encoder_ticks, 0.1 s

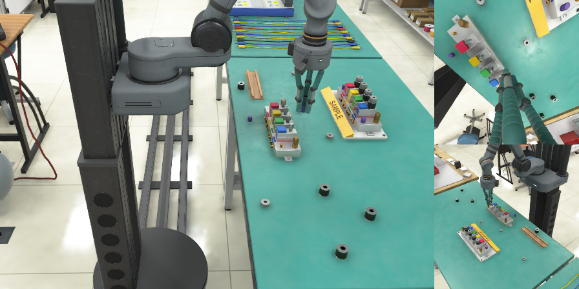R joints -6 11 17 132 -10 36 -114, 487 -8 124, 1 0 -100, 98 19 1, 13. Torso joints 807. Base. Camera 165 -1079 759, 5 81 -58, 100 -5 3
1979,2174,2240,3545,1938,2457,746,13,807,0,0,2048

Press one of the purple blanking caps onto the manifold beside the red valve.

1898,2219,2209,3569,1944,2469,1001,9,807,0,0,2048
